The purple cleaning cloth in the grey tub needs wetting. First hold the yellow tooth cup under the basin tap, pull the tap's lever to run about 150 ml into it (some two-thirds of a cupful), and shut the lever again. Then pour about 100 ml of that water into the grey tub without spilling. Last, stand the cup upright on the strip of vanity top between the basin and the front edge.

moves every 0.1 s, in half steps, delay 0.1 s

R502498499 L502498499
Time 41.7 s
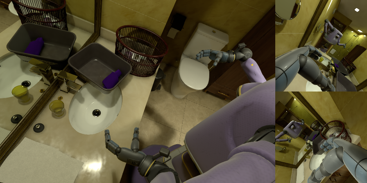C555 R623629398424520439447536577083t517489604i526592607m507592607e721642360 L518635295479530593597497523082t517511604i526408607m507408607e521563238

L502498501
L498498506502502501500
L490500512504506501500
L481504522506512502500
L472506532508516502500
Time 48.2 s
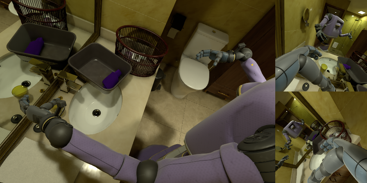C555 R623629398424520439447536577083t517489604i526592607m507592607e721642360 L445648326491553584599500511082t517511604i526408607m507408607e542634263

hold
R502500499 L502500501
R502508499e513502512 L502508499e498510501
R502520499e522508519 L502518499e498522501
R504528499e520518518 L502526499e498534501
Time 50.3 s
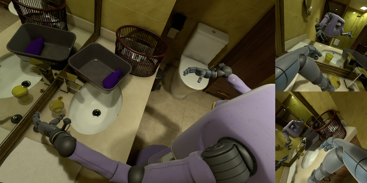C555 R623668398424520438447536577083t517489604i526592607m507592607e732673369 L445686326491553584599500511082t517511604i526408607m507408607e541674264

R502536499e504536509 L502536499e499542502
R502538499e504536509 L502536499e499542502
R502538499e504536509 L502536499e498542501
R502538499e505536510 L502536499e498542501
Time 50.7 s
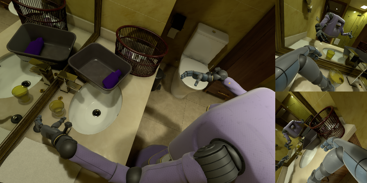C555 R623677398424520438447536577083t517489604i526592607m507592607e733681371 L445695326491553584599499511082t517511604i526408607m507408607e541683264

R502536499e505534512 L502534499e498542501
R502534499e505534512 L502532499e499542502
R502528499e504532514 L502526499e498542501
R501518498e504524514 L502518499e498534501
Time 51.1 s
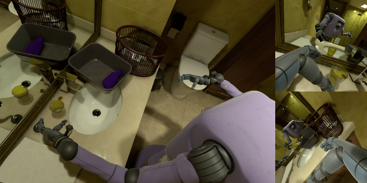C555 R623685398424520438447536577083t517489604i526592607m507592607e734688374 L445703326491553584599500511082t517511604i526408607m507408607e541692264

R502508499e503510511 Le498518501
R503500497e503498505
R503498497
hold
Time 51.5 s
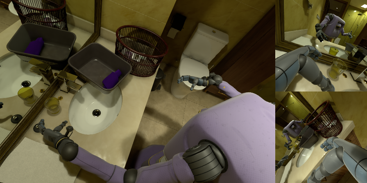C555 R623687398424520438447536577083t517489604i526592607m507592607e735689375 L445705326491553584599500511082t517511604i526408607m507408607e541694263

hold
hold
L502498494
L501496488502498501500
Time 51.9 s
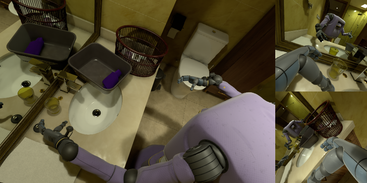C555 R623687398424520438447536577083t517489604i526592607m507592607e735689375 L445705326491553584599499511082t517511604i526408607m507408607e541694263

L500498492501494502500
L498504506502488501500
L495512526502480501500
L490520541502474501500
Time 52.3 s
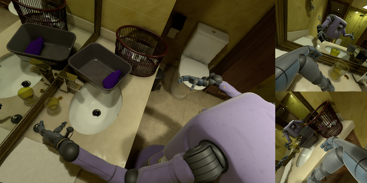C555 R623687398424520438447536577083t517489604i526592607m507592607e735689375 L444706326485552584599500517082t517511604i526408607m507408607e543697267

L488526557502468501500
L486530565502464501500
L486530569501464502500
L484530568501466502500
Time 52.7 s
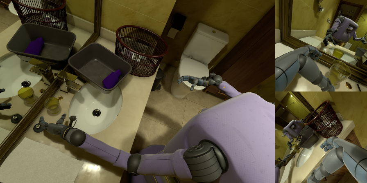C555 R623687398424520438447536577083t517489604i526592607m507592607e735689375 L440712338465551579592500540082t517511604i526408607m507408607e548698291

L483528566502472501500
L481526557500478500500
L483522545499486502500
R501498498 L485516537500492500500
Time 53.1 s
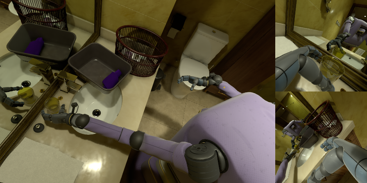C555 R623687398424519438447536577083t517489604i526592607m507592607e735689375 L435718352451549572582500557082t517511604i526408607m507408607e546687312

L489510524498496499500
L494502515498500499500
L499498504
hold
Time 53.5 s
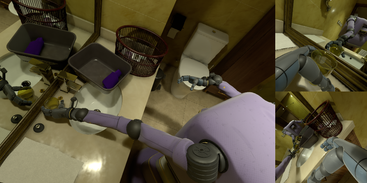C555 R623687398424519438447536577083t517489604i526592607m507592607e735689375 L433720358449549571581500558082t517511604i526408607m507408607e542679316

hold
hold
L503496497
L503496497t500496501i500505500m500505500
R502498499
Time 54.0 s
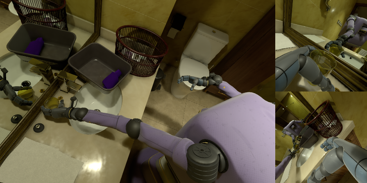C555 R623687398424519438447536577083t517489604i526592607m507592607e735689375 L433720358449549571581500558082t517511604i526408607m507408607e541678316

Li500505500m500505500
Lt500493501i500505500m500505500
Li500505500m500505500
Lt500494500i500505500m500505500
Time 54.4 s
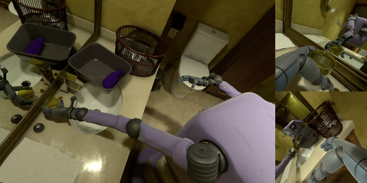C555 R623687398424519438447536577083t517489604i526592607m507592607e735689375 L433720358449550570581500558072t517503606i526415607m507415607e541678316

Lt500496500i500505500m500505500
Lt500497500i500505500m500505500
Lt500496500i500505500m500505500
L503496497t500496500i500505500m500505500
Lt500496500i500505500m500505500
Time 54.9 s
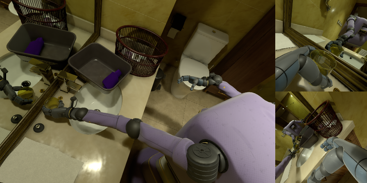C555 R623687398424519438447536577083t517489604i526592607m507592607e735689375 L432720358449550570581500558060t517498606i526422607m507422607e541678316

Lt500496500i500505500m500505500
Lt500499500i500501500m500505500
Lt500501500i500499500m500505500
Lt500491500i500506499m500503500
Lt501479499i500513498m500507499
Lt502470496i500519496m500510499
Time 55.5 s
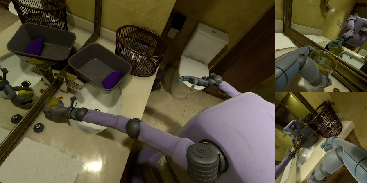C555 R623687398424519438447536577083t517489604i526592607m507592607e735689375 L432720358449550570581500558053t517495606i526426607m507426607e541678316

Li500519496
Lt502473495i500521495m500512498
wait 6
L502494494
hold
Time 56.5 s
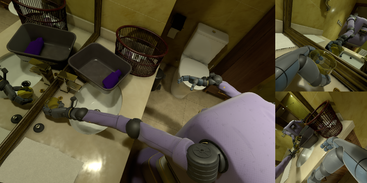C555 R623687398424519438447536577083t517489604i526592607m507592607e735689375 L432720358449550570581500558049t517492605i526427606m507427606e541678316

hold
L504494495
hold
hold
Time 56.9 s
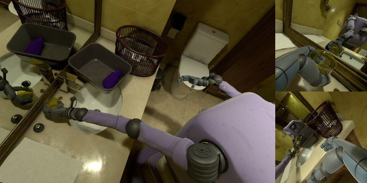C555 R623687398424519438447536577083t517489604i526592607m507592607e735689375 L432720357449550570581500558049t517492605i526427606m507427606e541679316

L503488497
L505478497
L511468497501502498500
L523460500499506496500
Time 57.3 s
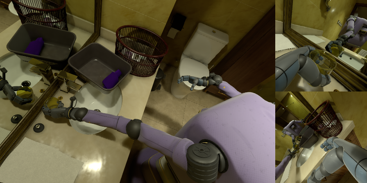C555 R623687398424520438447536577083t517489604i526592607m507592607e735689375 L432719357449550570581500558049t517492605i526427606m507427606e542680316

L540456507498512491500
L554458514498518487500
L569462520497524482500
L579466523496528478500
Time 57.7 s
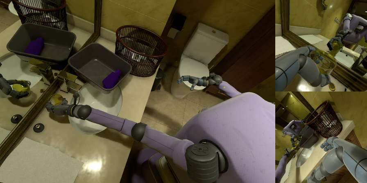C555 R623687398424519438447536577083t517489604i526592607m507592607e735689375 L440711359459554573586495552049t517492605i526427606m507427606e550687315

L583470524495528476500
L582472526495524476500e524510505
L578474531493518475500e510510495
L572476538491512473500e493504490
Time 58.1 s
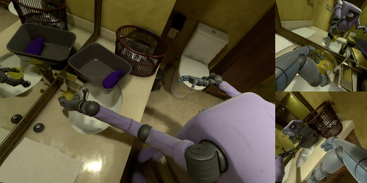C555 R623687398424519438447536577083t517489604i526592607m507592607e735689375 L461704366486563577592480533049t517492605i526427606m507427606e558692315

L559478542488508469500e476492495
L545482546488504469500e467478507
L528486546491500474500e463468512
L516488540492500479500e463464514
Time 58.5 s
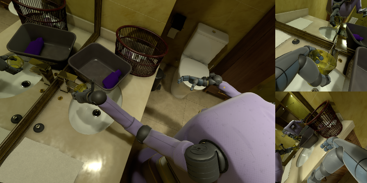C555 R623687398424519438447536577083t517489604i526592607m507592607e735689375 L473701376504570571587463531049t517492605i526427606m507427606e553689315

L504492528494500486500e468470511
L499494516496500491500e477478508
L500496508e487486502
Le496494501
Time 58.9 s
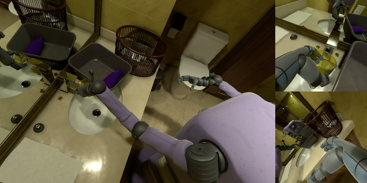C555 R623687398424519438447536577083t517489604i526592607m507592607e735689375 L474700381511572569583456533049t517492605i526427606m507427606e548685317

hold
hold
L501496498
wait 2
L498498499
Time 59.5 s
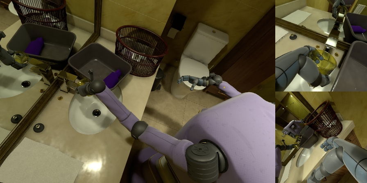C555 R623687398424519438447536577083t517489604i526592607m507592607e735689375 L474700382511572569583456533049t517492605i526427606m507427606e548684316

hold
hold
hold
L491500508e484488499
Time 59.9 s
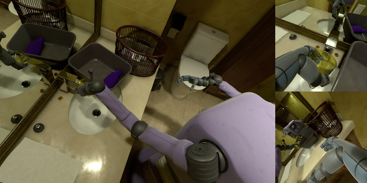C555 R623687398424519438447536577083t517489604i526592607m507592607e735689375 L473700382511572569583456533049t517492605i526427606m507427606e547684317

L480502517498502501500e470476497
L473500513e468470501
L474494509
L484484504
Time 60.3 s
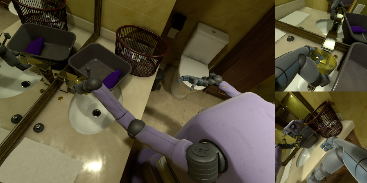C555 R623687398424519438447536577083t517489604i526592607m507592607e735689375 L468701385511573568584456533049t517492605i526427606m507427606e542679317

L493474502
L496474499
L496478499
L501486498
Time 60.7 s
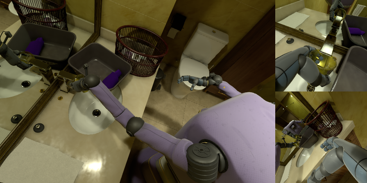C555 R623687398424519438447536577083t517489604i526592607m507592607e735689375 L467697385511573568584456533049t517492605i526427606m507427606e540676318

L507492496
L529502487501500502500
L546514476503500505500
L549546466506500514500
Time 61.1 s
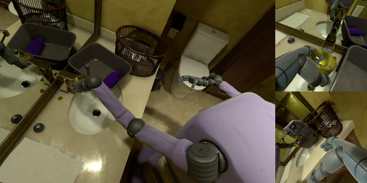C555 R623687398424519438447536577083t517489604i526592607m507592607e735689375 L472698383510572568585458533049t517492605i526427606m507427606e544683315

L541574466509500526500e550588427
L529594477512500531500e544576419
L519598491514500529500e531552428
L512600503514500529500e528534454
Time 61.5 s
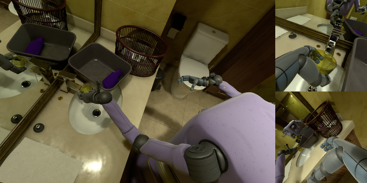C555 R623687398424520438447536577083t517489604i526592607m507592607e735689375 L478714379497568573591471530049t517492605i526427606m507427606e553696304

L500592508513500529500e520518475
L483562514511500526500e502502499
L466530515510500524500
L455504520506500514500
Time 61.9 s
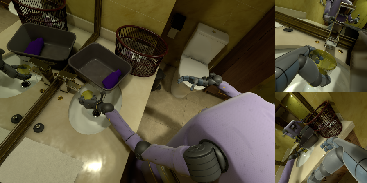C555 R623687398424519438447536577083t517489604i526592607m507592607e735689375 L474732382484559579595489528049t517492605i526427606m507427606e555700298

L450490521
L460488516
L477492506
L492492500
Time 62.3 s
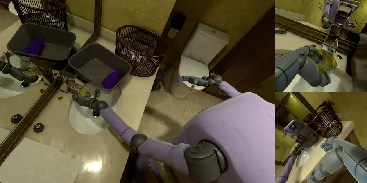C555 R623687398424519438447536577083t517489604i526592607m507592607e735689375 L466731385482557580596490528049t517492605i526427606m507427606e550694304

L499494498
hold
hold
hold
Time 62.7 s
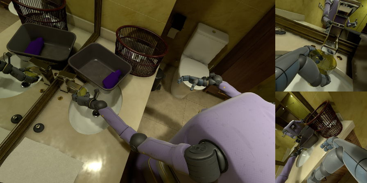C555 R623687398424519438447536577083t517489604i526592607m507592607e735689375 L465731385482557580596491528049t517492605i526427606m507427606e549693304

hold
hold
hold
hold
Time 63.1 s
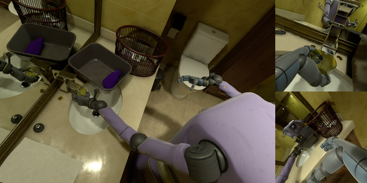C555 R623687398424519438447536577083t517489604i526592607m507592607e735689375 L465731386482557580596491528049t517492605i526427606m507427606e549693304

hold
hold
hold
hold
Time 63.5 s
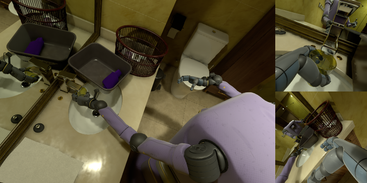C555 R623687398424519438447536577083t517489604i526592607m507592607e735689375 L465731386482557580596490528049t517492605i526427606m507427606e549693304

hold
hold
hold
hold
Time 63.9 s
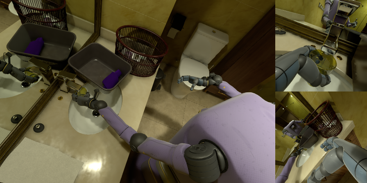C555 R623687398424519438447536577083t517489604i526592607m507592607e735689375 L465731386482557580596490528049t517492605i526427606m507427606e549693304

hold
hold
hold
hold
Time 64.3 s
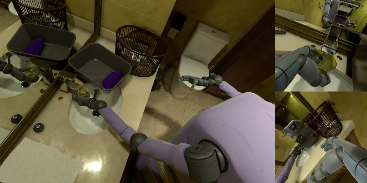C555 R623687398424519438447536577083t517489604i526592607m507592607e735689375 L465731386482557580596490528049t517492605i526427606m507427606e549693304

hold
hold
hold
hold
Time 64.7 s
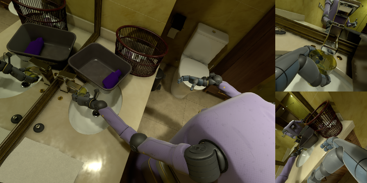C555 R623687398424519438447536577083t517489604i526592607m507592607e735689375 L465731386482557580596490528049t517492605i526427606m507427606e549693304

hold
hold
hold
hold
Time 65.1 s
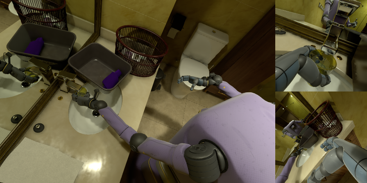C555 R623687398424519438447536577083t517489604i526592607m507592607e735689375 L465731386482557580596490528049t517492605i526427606m507427606e549693304

hold
hold
hold
hold
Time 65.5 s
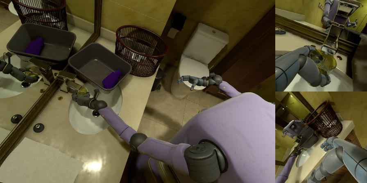C555 R623687398424519438447536577083t517489604i526592607m507592607e735689375 L465731386482557580596490528049t517492605i526427606m507427606e549693304

hold
hold
hold
hold
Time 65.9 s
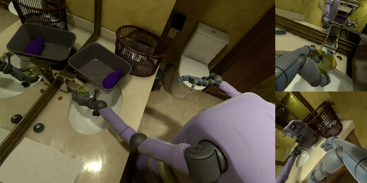C555 R623687398424519438447536577083t517489604i526592607m507592607e735689375 L465731386482557580596490528049t517492605i526427606m507427606e549693304

hold
hold
hold
hold
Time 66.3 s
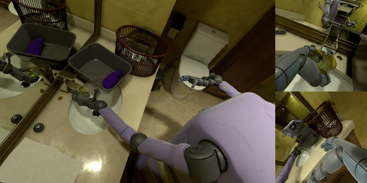C555 R623687398424519438447536577083t517489604i526592607m507592607e735689375 L465731386482557580596490528049t517492605i526427606m507427606e549693304

hold
hold
hold
hold
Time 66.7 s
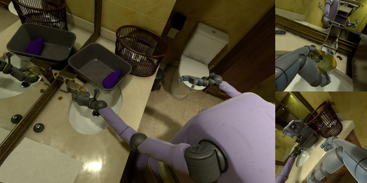C555 R623687398424519438447536577083t517489604i526592607m507592607e735689375 L465731386482557580596490528049t517492605i526427606m507427606e549693304

hold
hold
hold
hold
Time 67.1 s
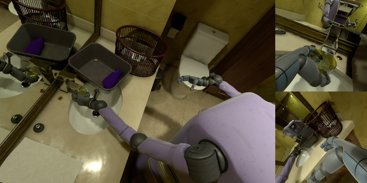C555 R623687398424519438447536577083t517489604i526592607m507592607e735689375 L465731386482557580596490528049t517492605i526427606m507427606e549693304

hold
hold
hold
hold
